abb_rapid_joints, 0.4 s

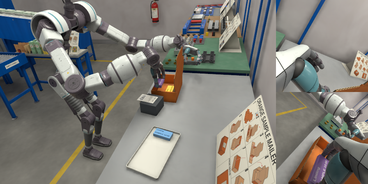R joints 71 34 -44 90 80 -78 -55, 754 -107 931, 14 0 -99, -1 100 0, 88, tips 21 4 154, 30 112 155, 6 113 155. L joints 63 27 -26 67 89 -47 20, 928 153 968, 3 -91 -41, -100 -4 2, 57, tips 21 -19 153, 30 -96 155, 5 -97 154. Torso joints 491. Base. Camera 1089 -1250 1565, -34 79 -51, 93 34 -10
T_ROB_R: MoveAbsJ [70.8,33.8,-44.5,89.6,80.4,-78.2,-55.3], vmax, fine, tool0;
T_ROB_R: g_MoveTo 88.5;
T_ROB_R: Set_thumb [21.3,3.7,153.5];
T_ROB_R: Set_index [30.0,112.1,154.8];
T_ROB_R: Set_middle [5.7,113.0,154.5];
T_ROB_L: MoveAbsJ [63.3,27.3,-25.6,67.5,89.0,-47.4,20.5], vmax, fine, tool0;
T_ROB_L: g_MoveTo 56.8;
T_ROB_L: Set_thumb [21.1,-19.2,153.4];
T_ROB_L: Set_index [30.1,-96.1,154.9];
T_ROB_L: Set_middle [5.4,-96.7,154.5];
Set_torso [490.8];
Set_base [0.0,0.0,0.0];

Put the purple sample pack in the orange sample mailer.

T_ROB_R: MoveAbsJ [68.6,28.8,-47.1,87.0,75.6,-73.9,-54.8], vmax, fine, tool0;
T_ROB_R: g_MoveTo 73.5;
T_ROB_R: Set_thumb [22.2,22.0,153.6];
T_ROB_R: Set_index [29.6,101.0,155.7];
T_ROB_R: Set_middle [5.8,106.5,153.5];
T_ROB_L: MoveAbsJ [63.4,27.3,-25.7,67.6,88.9,-47.3,20.6], vmax, fine, tool0;
T_ROB_L: g_MoveTo 56.6;
T_ROB_L: Set_thumb [21.2,-19.0,153.4];
T_ROB_L: Set_index [30.0,-96.2,154.9];
T_ROB_L: Set_middle [5.3,-96.8,154.6];
Set_base [0.0,-0.1,0.0];
